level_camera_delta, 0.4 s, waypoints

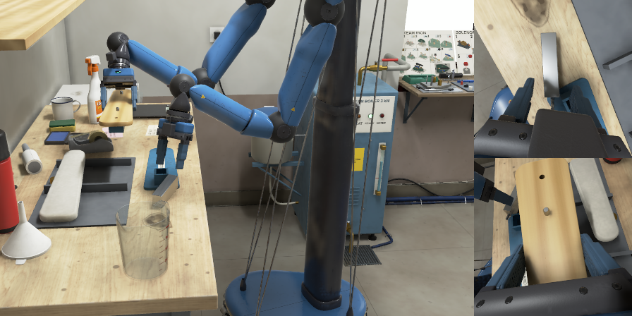R -365 515 1729, 8 77 -63, -99 0 -12, 83. L -188 627 1539, -16 94 -29, -87 0 49, 58. Base. Camera 726, 0 37 93, 100 -1 0

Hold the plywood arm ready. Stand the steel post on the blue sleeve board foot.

R501499500500500500490 L501513505505474498499 B500500500
